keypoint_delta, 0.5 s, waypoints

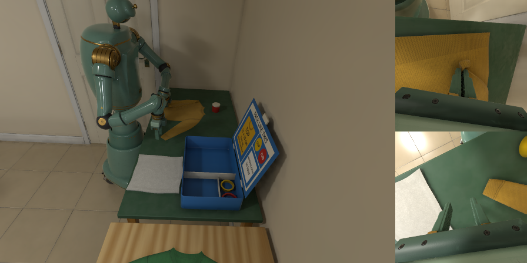R -184 746 962, -1 100 0, 16 0 99, 40. L -197 808 1426, 0 82 57, 28 -55 79, 3. Base. Camera 1597, 3 59 80, 100 -5 0

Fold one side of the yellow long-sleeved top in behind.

R500500500500500501500500500 L499495495508489518495514480 B500500500
